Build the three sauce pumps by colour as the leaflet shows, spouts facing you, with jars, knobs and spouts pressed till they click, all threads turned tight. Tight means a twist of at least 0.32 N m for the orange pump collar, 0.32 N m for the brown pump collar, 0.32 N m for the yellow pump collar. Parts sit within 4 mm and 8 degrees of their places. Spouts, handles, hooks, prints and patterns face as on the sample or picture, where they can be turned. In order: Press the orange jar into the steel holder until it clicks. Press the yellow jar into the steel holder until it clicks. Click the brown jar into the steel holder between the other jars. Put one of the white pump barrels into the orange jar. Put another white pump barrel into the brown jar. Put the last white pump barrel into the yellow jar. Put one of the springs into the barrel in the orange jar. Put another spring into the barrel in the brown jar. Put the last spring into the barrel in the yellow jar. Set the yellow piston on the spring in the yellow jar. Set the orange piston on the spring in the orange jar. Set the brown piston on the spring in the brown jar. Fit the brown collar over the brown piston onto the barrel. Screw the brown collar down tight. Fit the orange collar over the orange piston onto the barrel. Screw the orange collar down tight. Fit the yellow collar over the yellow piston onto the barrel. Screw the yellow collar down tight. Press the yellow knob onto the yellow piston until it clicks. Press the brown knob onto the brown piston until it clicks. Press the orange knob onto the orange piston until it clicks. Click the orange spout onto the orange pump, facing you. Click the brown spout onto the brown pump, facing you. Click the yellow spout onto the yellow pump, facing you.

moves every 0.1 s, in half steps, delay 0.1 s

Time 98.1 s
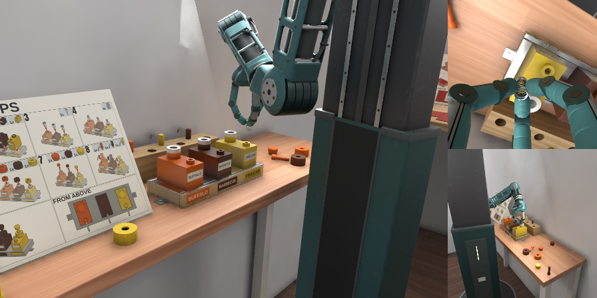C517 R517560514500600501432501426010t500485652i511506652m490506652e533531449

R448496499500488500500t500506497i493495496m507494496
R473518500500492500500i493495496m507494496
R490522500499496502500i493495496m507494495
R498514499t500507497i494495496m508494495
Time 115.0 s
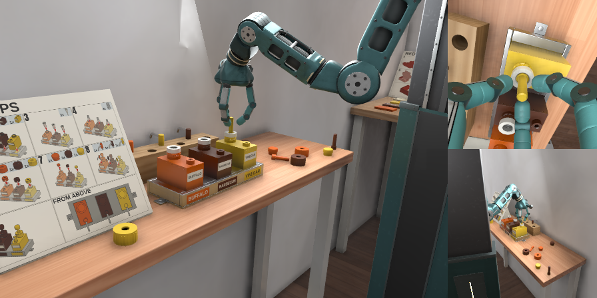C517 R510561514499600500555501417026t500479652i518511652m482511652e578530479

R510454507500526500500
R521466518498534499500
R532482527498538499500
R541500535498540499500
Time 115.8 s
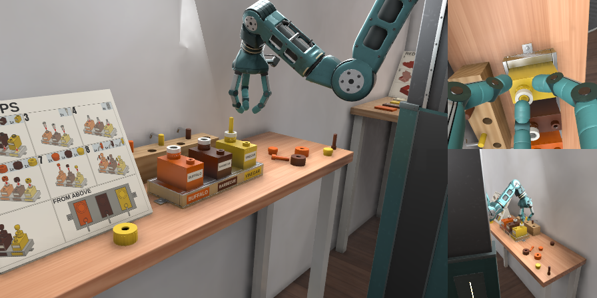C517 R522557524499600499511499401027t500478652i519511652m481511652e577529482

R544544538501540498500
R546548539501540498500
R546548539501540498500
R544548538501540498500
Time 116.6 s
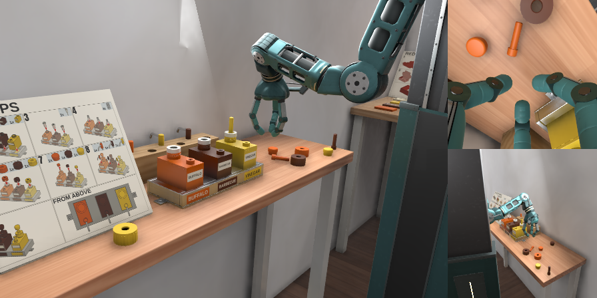C517 R540576540501600500455500411027t500478652i519511652m481511652e583531484

R526548522502536501500
R515542514501526498500
R508536506500516500500
R502520501
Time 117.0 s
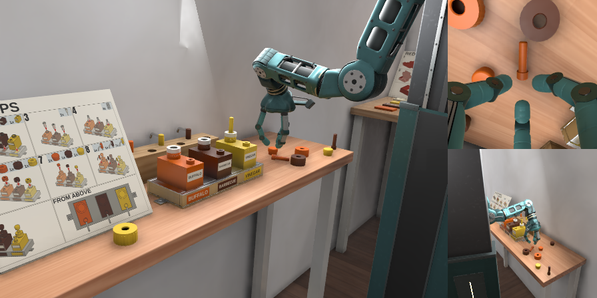C517 R544586544500600500437500422027t500478652i519511652m481511652e583530487

R501508498500502500500
hold
hold
R499508502
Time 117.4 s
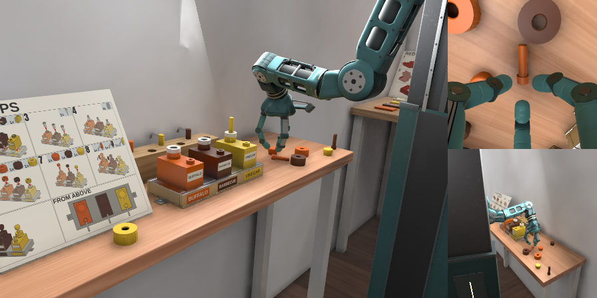C517 R544588543500600500435500424027t500478652i519511652m481511652e583530487

R497520500
R498530499
R498534499
R500528500
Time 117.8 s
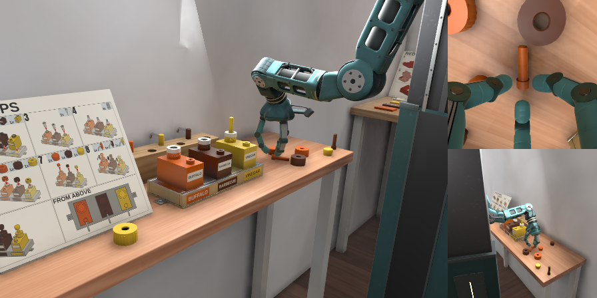C517 R544592544500600500435500424027t500478652i519511652m481511652e583530487

R500518500
R500508500
R500504500
hold
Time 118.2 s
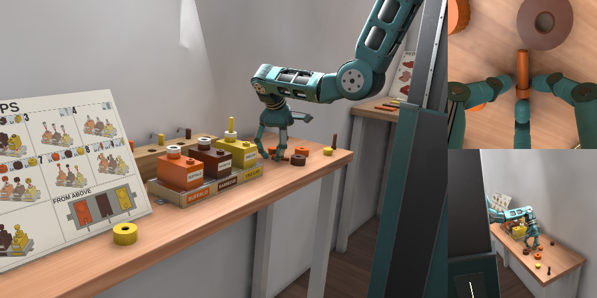C517 R544595544500600500435500424027t500478652i519511652m481511652e582530487

hold
Rt500503500i498499500m502499500
R500502500t500508500i493496500m507496500
Rt500502499i498499499m502499499
R501504498t500506498i492496497m508496497
R501504498t500510495i487492493m513493493
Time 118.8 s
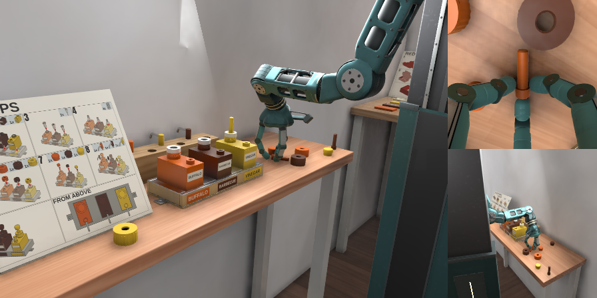C517 R544596544500600500435500424018t500483652i515509653m485509652e582530488

Rt500509497i489493495m511494495
Rt500509496i489494494m509495495
Rt500508497i490494495m508496496
R498500499t500510495i488493493m510494494
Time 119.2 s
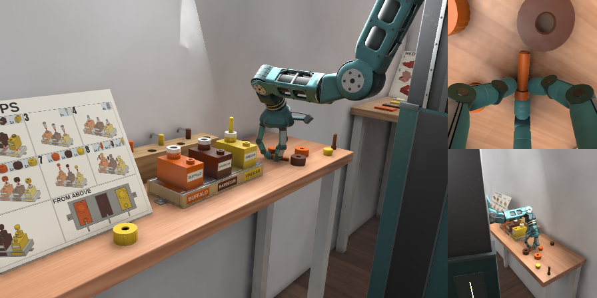C517 R544596544500600500435500424013t500484651i513508651m489507650e582530487

R493496500t500511494i486492492m512493493
R484490498500502500500
R464490498500504500500t500511495m511493494
R444492495500508500500
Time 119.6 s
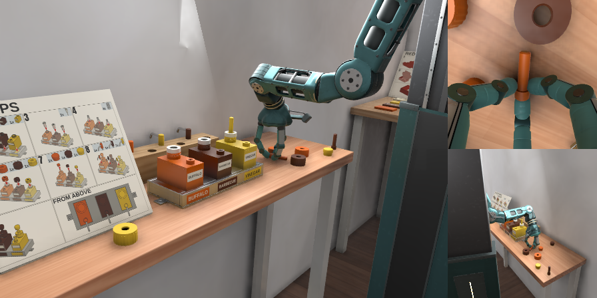C517 R542595543500600500435500424012t500485651i513507651m489506650e581530488

R435498497500508500500
R438504496500508500500
R460510497
R481510498
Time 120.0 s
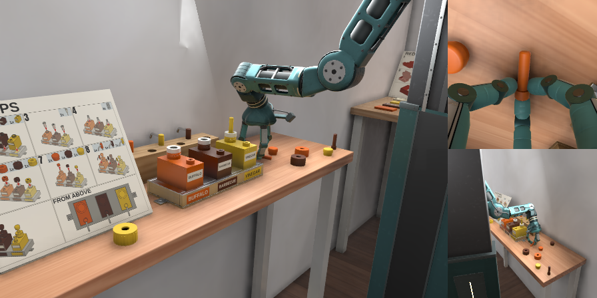C517 R530595542501600500431500428012t500485651i513507651m489506650e572526492

R497506498
hold
hold
hold
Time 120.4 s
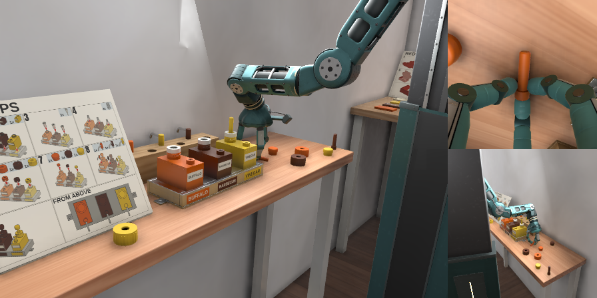C517 R528596542500600500431500428012t500485651i513507651m489506650e569524493

Rt500508496i490493494m509495495
Rt500503499i496498499m503498499
Rt500499500i501500500m499500500
Ri501501500m499501500
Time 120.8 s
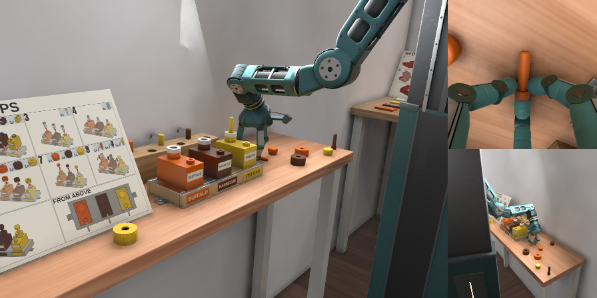C517 R528596542500600500431500428013t500484651i513508652m488507651e569524493

Rt500498500i502501500m498501500
Rt500497500i502501500m498501500
Ri502501500m498501500
Rt500497500i502501500
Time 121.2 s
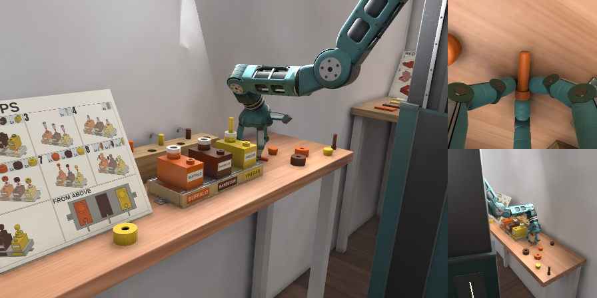C517 R528596542500600500431500428018t500482651i515509651m486508651e569524493

Rt500497500i502501500
Ri502501500
Ri502501500
Ri501500500
R500498500
hold
R500496500m498501500
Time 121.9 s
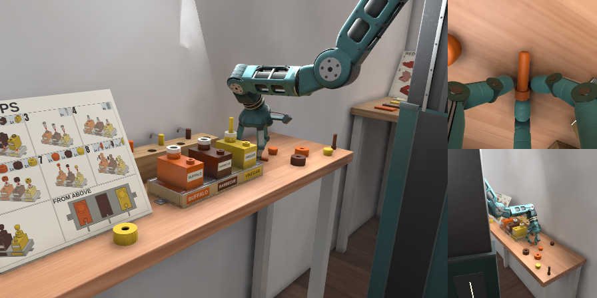C517 R528596542500600500431500428022t500479651i517510651m485508651e569524493

Rt500500501i501501501m497502501
Rt500499501m496502501
hold
Ri501501501m498501501
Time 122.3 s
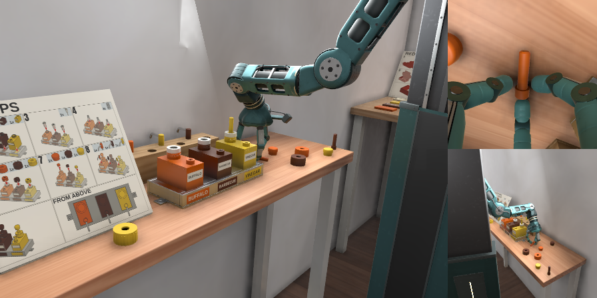C517 R528595542500600500431500428025t500478652i518510652m482510651e570525493

R500498500
R500482500
R500466500499502502500
R500468500495514506500
R502482501490526513500
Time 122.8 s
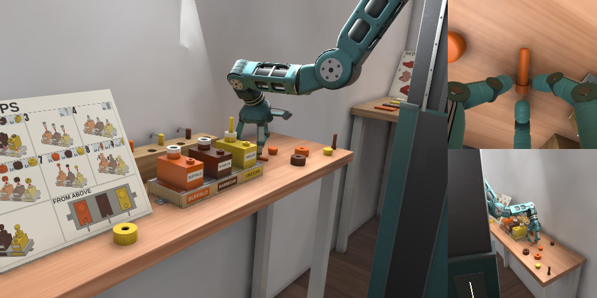C517 R528592542500600500430500428027t500478652i519511653m481511652e570525493

R503488502488532516500
R503490502487532518500
R504490501487532518500
R506492499485532516500
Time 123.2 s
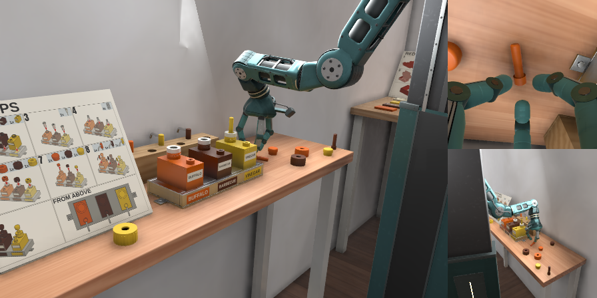C517 R528589542489599493418487444027t500478652i519511653m481511652e572525495

R507492500485534516500
R507492500487534518500
R507492500487532518500
R508492499485532516500
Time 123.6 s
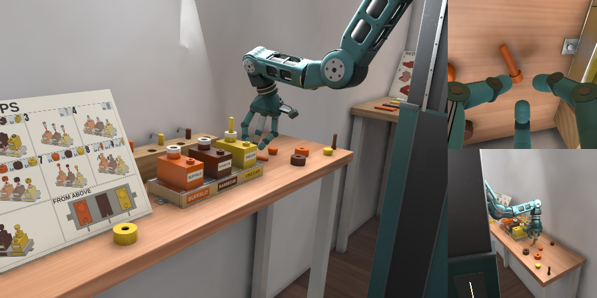C517 R529587542475596488410472467027t500478652i519511653m481511652e575525497

R508492499485532516500
R508494499485532516500
R507494498485532516500
R510494497485532516500
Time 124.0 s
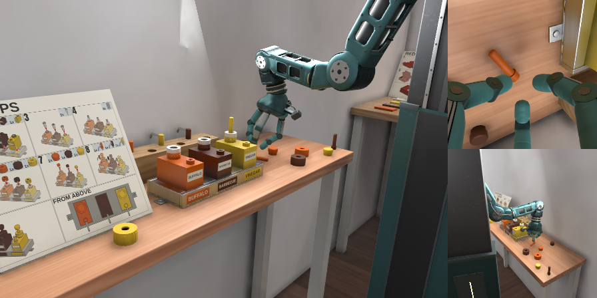C517 R530585542460591486409459491027t500478652i519511653m481511652e579526497

R510496497485534516500
R510498497485534516500
R510496497485532516500
R510496497485532516500
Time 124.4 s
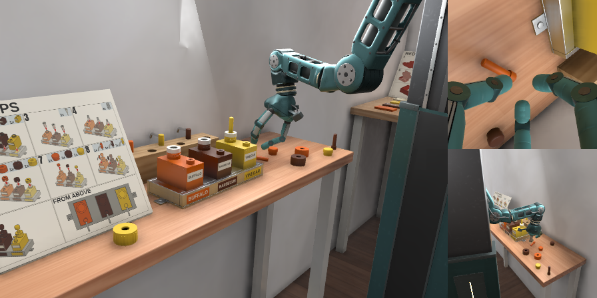C517 R532584541447584488416449517027t500478652i519511653m481511652e584528496

R510498497485532516500
R510498497485532516500
R509498494484532515500
R508498496484534515500
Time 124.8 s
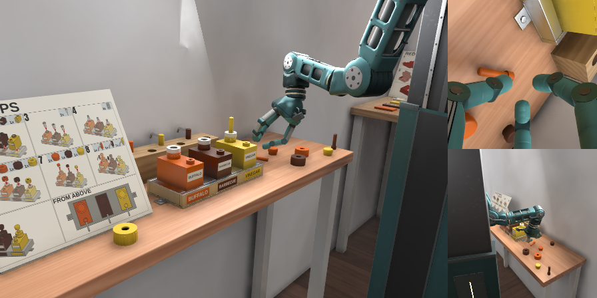C517 R533583541436576493428443540027t500478652i519511653m481511652e589530494

R508498496485534514500
R508498496485532514500
R508500496484532515500
R508502496484532515500
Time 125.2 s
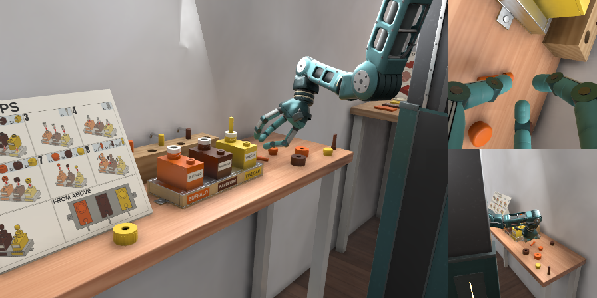C517 R535583540428569501446443562027t500478652i519511653m481511652e593531490

R508502496484532515500
R505502496484532515500
R505502496482532514500
R505504496482534514500
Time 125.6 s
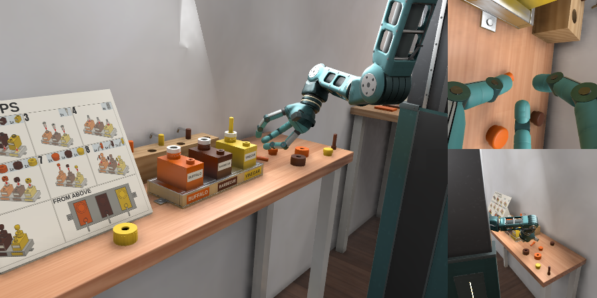C517 R536583540422561510469447579027t500478652i519511653m481511652e596532485

R505504496483532512500
R504506498485530514500
R501514498489522512500
R501520498492514507500
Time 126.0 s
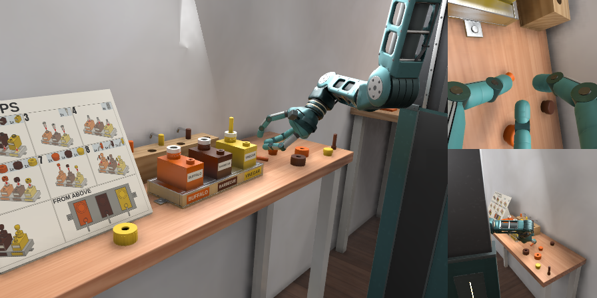C517 R537584540420556521492455589027t500478652i519511653m481511652e599533480

R500516497
R500506500500502500500
hold
hold
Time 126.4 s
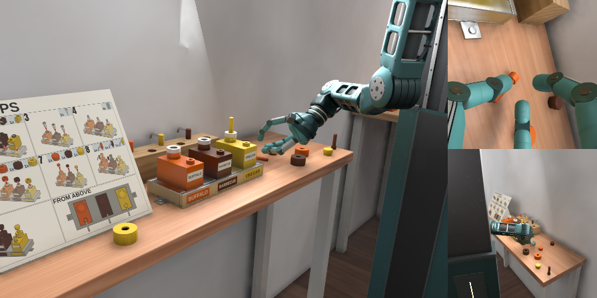C517 R537586540420554525500458591027t500478652i519511653m481511652e599533479

R500510500500502500500
R502520501
R502530501
R502534501
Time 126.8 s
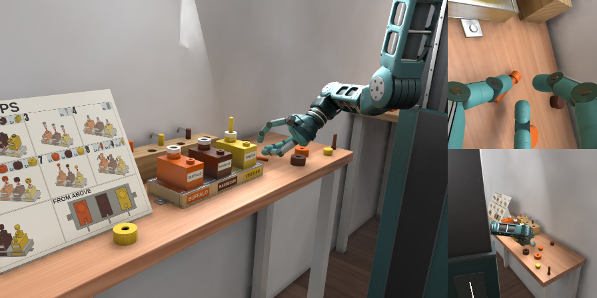C517 R537588540420554526501458591027t500478652i519511653m481511652e599533479

R500530500
R500520500
R500510500
hold
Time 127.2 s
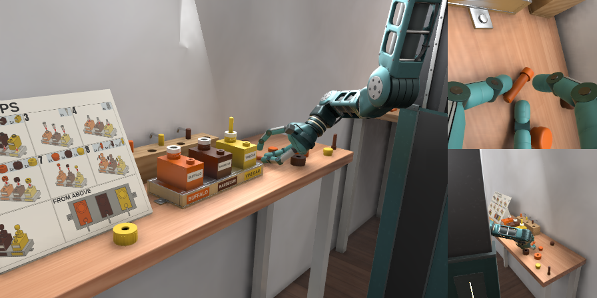C517 R537594540420554526501458591027t500478652i519511653m481511652e599533481

hold
Rt500501501i497498500m502499500
R500504500t500507501i495497500m507496500
R500506500t500509501m508495501
